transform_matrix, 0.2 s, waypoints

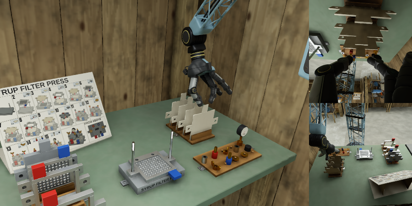R 784 132 1044, -39 -17 -91, 41 -91 0, 40, tips 0 -34 175, 30 124 158, 0 30 177, -30 123 158. Base. Camera -208 553 1481, 90 -18 -40, -17 -98 6
matrix: 0.828 0.406 -0.386 0.784 0.367 -0.914 -0.175 0.132 -0.423 0.003 -0.906 1.044; gripper: 0.040; thumb: 0.000 -0.034 0.175; index: 0.030 0.124 0.158; middle: 0.000 0.030 0.177; ring: -0.030 0.123 0.158
base: 0.000 0.000 0.000

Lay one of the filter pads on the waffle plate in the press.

matrix: 0.829 0.406 -0.385 0.783 0.367 -0.914 -0.174 0.131 -0.422 0.003 -0.907 1.022; gripper: 0.023; thumb: 0.000 -0.025 0.173; index: 0.030 0.121 0.161; middle: 0.000 0.017 0.173; ring: -0.030 0.120 0.161
